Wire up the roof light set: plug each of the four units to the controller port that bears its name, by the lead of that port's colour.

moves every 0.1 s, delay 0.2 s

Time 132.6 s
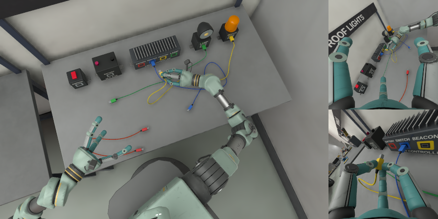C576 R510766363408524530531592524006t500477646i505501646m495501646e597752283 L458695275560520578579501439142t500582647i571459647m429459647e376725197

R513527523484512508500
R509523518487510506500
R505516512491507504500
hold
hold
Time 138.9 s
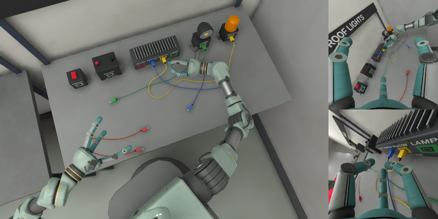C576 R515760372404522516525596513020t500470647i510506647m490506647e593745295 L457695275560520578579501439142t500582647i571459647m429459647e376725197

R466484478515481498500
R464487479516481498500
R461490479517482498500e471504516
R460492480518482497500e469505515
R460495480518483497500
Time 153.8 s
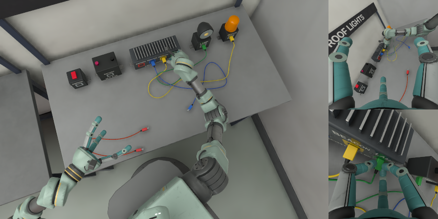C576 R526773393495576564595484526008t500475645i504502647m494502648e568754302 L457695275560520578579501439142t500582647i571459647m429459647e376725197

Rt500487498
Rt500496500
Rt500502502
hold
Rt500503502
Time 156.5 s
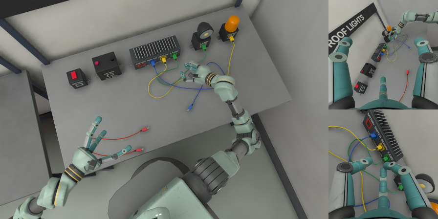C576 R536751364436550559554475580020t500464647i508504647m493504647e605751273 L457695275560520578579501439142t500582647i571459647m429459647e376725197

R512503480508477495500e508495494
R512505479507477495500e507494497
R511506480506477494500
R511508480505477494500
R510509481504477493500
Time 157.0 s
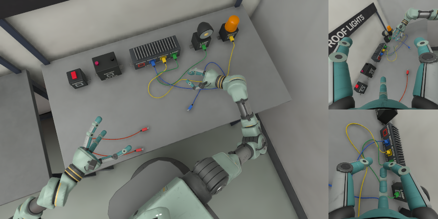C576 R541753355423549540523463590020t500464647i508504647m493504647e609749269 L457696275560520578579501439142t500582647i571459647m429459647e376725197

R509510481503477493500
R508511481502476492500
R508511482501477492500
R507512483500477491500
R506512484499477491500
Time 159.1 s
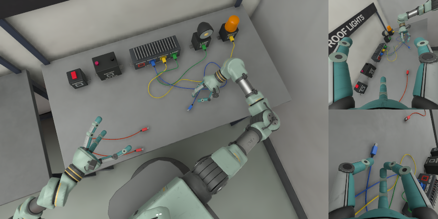C576 R547769336437570467434473570019t500469647i510505647m491505647e611726290 L457695275560520578579501439142t500582647i571459647m429459647e376725197

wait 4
R495503490500502499500
R491507483500504499500
R487513476501506500500
R487516475501506500500
R489518479500505500500
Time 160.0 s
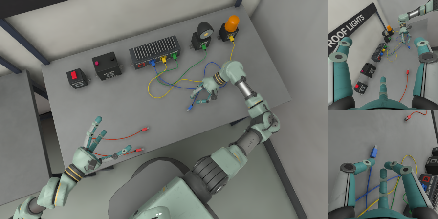C576 R545772332436571469436473572020t500470647i510506647m490506647e613730286 L457695275560520578579501439142t500582647i571459647m429459647e376725197

R493517486500503500500
R496515492500502500500
R498512496
R500507498
hold
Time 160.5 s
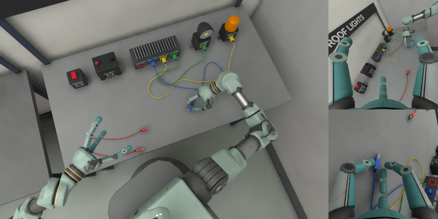C576 R542779326435571473440473575020t500470647i510506647m490506647e612737280 L457695275560520578579501439142t500582647i571459647m429459647e376725197

R500500498
hold
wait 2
R500499499t500505500i495497500m505497500
hold
Rt500505500i494497500m505497500
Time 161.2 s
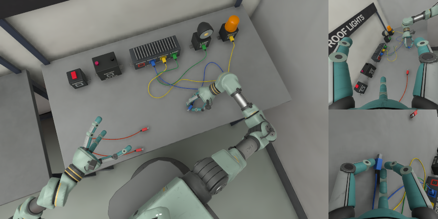C576 R542780326435571473440473575020t500470647i510506647m490506647e612737279 L457695275560520578579501439142t500582647i571459647m429459647e376725197

R500499499t500506500i496498499m504498499
Rt500505498i493496496m507496496
Rt500514494i481490487m519489487
R500496499t500522489i472484476m528484476
R500492499t500524487i469483472m531483472e499499501
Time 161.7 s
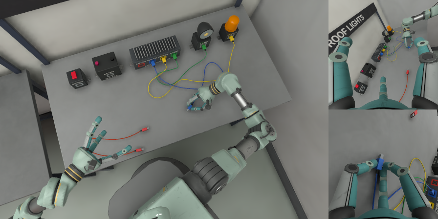C576 R542781326435571473440473575009t500476647i506503648m494503647e612737279 L457695275560520578579501439142t500582647i571459647m429459647e376725197

R500483499t500525487i469483472m531483472e502494502
R500476498
R500473498
R500476498
R500484499
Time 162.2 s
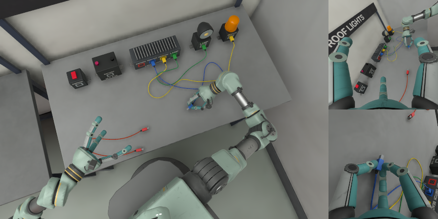C576 R542775327435571473440473575006t500478646i505502646m495502646e613734280 L457695275560520578579501439142t500582647i571459647m429459647e376725197

hold
R500496499
hold
hold
hold
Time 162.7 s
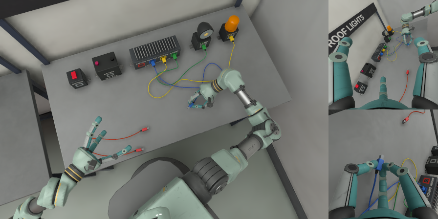C576 R542771327435571473440473575006t500478646i505502646m495502646e614732281 L457695275560520578579501439142t500582647i571459647m429459647e376725197

R497494498503496500500
R493489499506492499500
R487483499510487498500
R482480499513484498500
R479479498515483498500
R477479498515482499500e489491521
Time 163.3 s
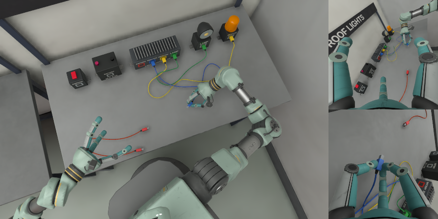C576 R538766327439574472430468564006t500478646i505502646m495502646e613729285 L458695275560520578579501439142t500582647i571459647m429459647e376725197

R475481497516482499500e487491522
R473482498516482499500m531484473e486491523
R471483497516483499500
R469484497517483500500
R468485497517484500500
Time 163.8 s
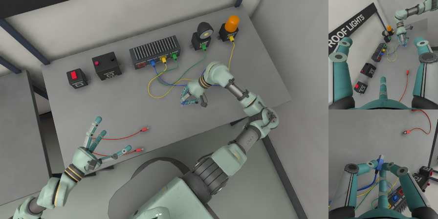C576 R527759327448582475416458535006t500478646i505502646m495502646e609724294 L457696275560520578579501439142t500582647i571459647m429459647e376725197

R467487497517484500500
R466488497517484500500e471509522
R465489497518484500500
R463490497518484501500
R463491497518484501500
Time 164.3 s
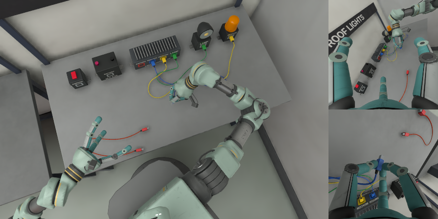C576 R514755326454587485411454502006t500478646i505502646m495502646e599725303 L457695275560520578579501439142t500582647i571459647m429459647e376725197

R462492497518485501500
R462493497519485500500
R462494497519485500500e457518515
R462495496519485500500
R462496496519485501500
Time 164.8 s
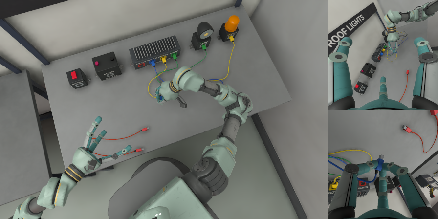C576 R498752326456590498415458470006t500478646i505502646m495502646e584731311 L457695275560520578579501439142t500582647i571459647m429459647e376725197

R462497497520486501500
R462498497520486501500
R463498497519487500500
R468499497516488500500e461517501
R475499498513491500500
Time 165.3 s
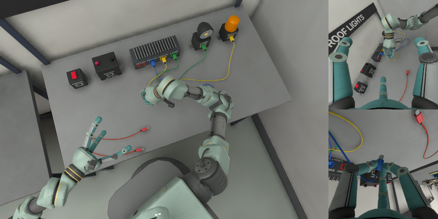C576 R481752326454588514424470442006t500478646i505502646m495502646e566738315 L457695275560520578579501439142t500582647i571459647m429459647e376725197

R485499498
R494498499504498500500
R499498499
hold
hold
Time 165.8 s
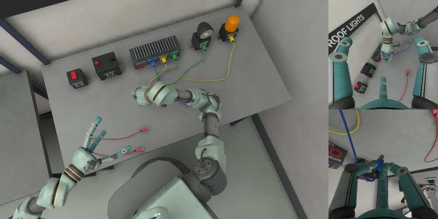C576 R474751327453586521429478433006t500478646i505502646m495502646e559741315 L457695275560520578579501439142t500582647i571459647m429459647e376725197

hold
R493499498504497500500
R484500498508494500500
R474501498514490500500
R468502498517488500500
R464503498520487499500e461525484
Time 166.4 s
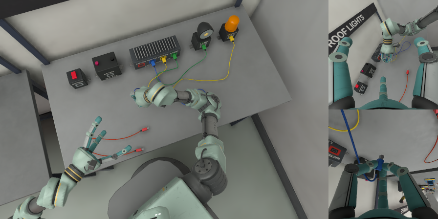C576 R471752326452585523432481429006t500478646i505502646m495502646e554744314 L457695275560520578579501439142t500582647i571459647m429459647e376725197

R464503498520486499500e461527481
R464504498521486499500e464526478
R465505499521486500500e470524479
R466505499521487500500
R467506500521487500500
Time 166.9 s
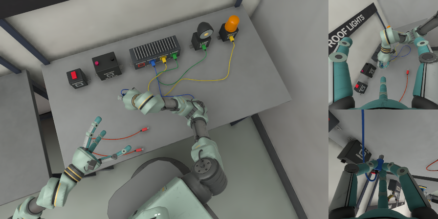C576 R456754327448577536448505415006t500478646i505502646m495502646e539754307 L457695275560520578579501439142t500582647i571459647m429459647e376725197

R467506500521487499500
R468507501521487499500
R469507500521487499500
R470508501521487499500
R471509501521487499500
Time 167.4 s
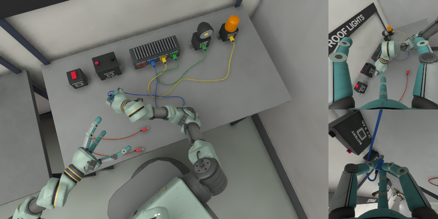C576 R441757328441565547465532412006t500478646i505502646m495502646e533758302 L457695275560520578579501439142t500582647i571459647m429459647e376725197

R472509501521486498500
R473509501521486498500
R474510502521487498500
R475511502521487498500
R477511503521487498500
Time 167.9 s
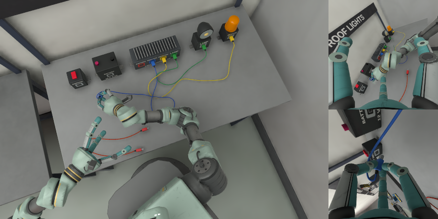C576 R428761329433552553484559421006t500478646i505502646m495502646e532757303 L457695275560520578579501439142t500582647i571459647m429459647e376725197

R478511503521487498500
R479512504521487497500
R479512503521487497500
R480512504521487497500
R482513504521487497500
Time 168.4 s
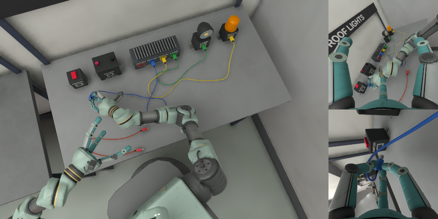C576 R418766331425539553500581441006t500478646i505502646m495502646e531755305 L457695275560520578579501439142t500582647i571459647m429459647e376725197

R483513504521488496500
R484513505521488496500
R485514504520488496500
R487514505520487495500
R488514505520488495500
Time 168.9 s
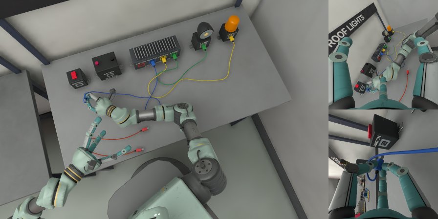C576 R409772333417527549513594470006t500478646i505502646m495502646e528753307 L457695275560520578579501439142t500582647i571459647m429459647e376725197

R491512505517490496500
R493509504513492497500
R496504502508495498500
hold
R500499499
